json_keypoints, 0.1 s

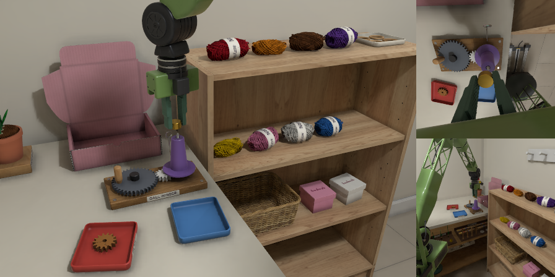R 767 -151 161, -1 0 -100, -57 -82 0, 27. Base. Camera 408 573 531, 32 -84 -45, -94 -35 -1
{"arm": {"points": [767.3, -152.0, 281.2, 779.9, -132.1, 161.2, 753.4, -170.8, 161.2]}, "base": [0.0, 0.0, 0.000]}

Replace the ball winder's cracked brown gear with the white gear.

{"arm": {"points": [767.5, -159.0, 277.3, 771.0, -149.6, 157.3, 762.4, -167.6, 157.3]}, "base": [0.0, -0.1, 0.000]}
